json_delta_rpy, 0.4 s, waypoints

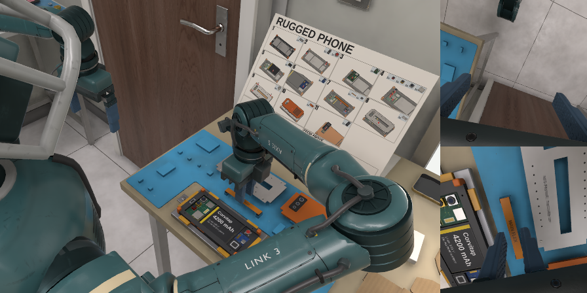R 441 -100 881, 0 0 -100, 100 1 0, 20. L 305 231 982, 0 1 -100, -18 98 1, 110. Base. Camera 15 -400 1495, 55 49 -68, 68 -73 3

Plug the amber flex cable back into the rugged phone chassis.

{"right": {"position": {"x": -0.9, "y": -0.2, "z": -16.4}, "rotation": {"roll": -0.1, "pitch": 0.0, "yaw": -0.5}}, "left": {"position": {"x": 0.0, "y": 0.1, "z": -0.1}}, "base": {"forward": -0.1, "left": 0.1, "turn_left": 0.0}}
